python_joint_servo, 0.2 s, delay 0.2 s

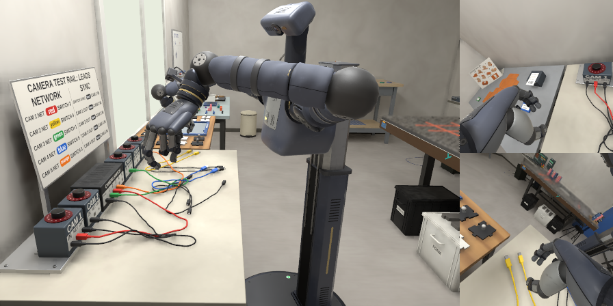R joints 107 72 -121 81 -80 113 11, 381 -540 133, -1 -7 -100, -100 4 0, 33, tips 15 23 124, 24 71 125, 6 71 125, -10 40 66, -22 39 59. L joints 137 70 -122 119 -107 85 -98, 497 362 298, 4 -6 -100, -82 -58 0, 34, tips 15 -23 124, 24 -71 125, 7 -72 125, -10 -40 66, -22 -39 60. Torso joints 676. Base. Camera 512 1080 544, -21 -93 -31, -98 22 1
right.servo_j([1.863, 1.256, -2.116, 1.422, -1.389, 1.973, 0.196])
right.gripper.move(0.033)
right.move_thumb(0.015, 0.023, 0.124)
right.move_index(0.024, 0.071, 0.125)
right.move_middle(0.006, 0.071, 0.125)
right.move_ring(-0.010, 0.040, 0.066)
right.move_little(-0.022, 0.039, 0.059)
left.servo_j([2.388, 1.230, -2.125, 2.077, -1.866, 1.475, -1.713])
left.gripper.move(0.034)
left.move_thumb(0.015, -0.023, 0.124)
left.move_index(0.024, -0.071, 0.125)
left.move_middle(0.007, -0.072, 0.125)
left.move_ring(-0.010, -0.040, 0.066)
left.move_little(-0.022, -0.039, 0.060)
torso.move(0.676)
base.move(0.000, 0.000, 0.000)

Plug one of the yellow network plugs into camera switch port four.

right.servo_j([1.784, 1.301, -2.149, 1.205, -1.199, 1.869, 0.405])
right.move_little(-0.021, 0.039, 0.059)
left.servo_j([2.387, 1.230, -2.126, 2.078, -1.867, 1.474, -1.712])
left.move_little(-0.021, -0.039, 0.060)
